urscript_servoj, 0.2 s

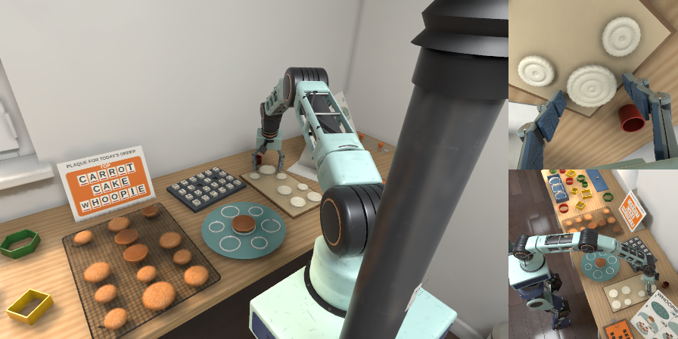R joints 28 66 1 57 -7 42 18, 671 -343 28, 21 -17 -96, 65 76 0, 87. Torso joints 425. Base. Camera -157 360 647, 69 -53 -50, -59 -80 3
servoj([0.4809, 1.1577, 0.0234, 0.9988, -0.1184, 0.7248, 0.3092])
rq_move(94)
set_torso([0.425])
set_base([0.000, 0.000, 0.0000])

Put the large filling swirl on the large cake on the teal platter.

servoj([0.4814, 1.1512, 0.0240, 1.0023, -0.1177, 0.7272, 0.3083])
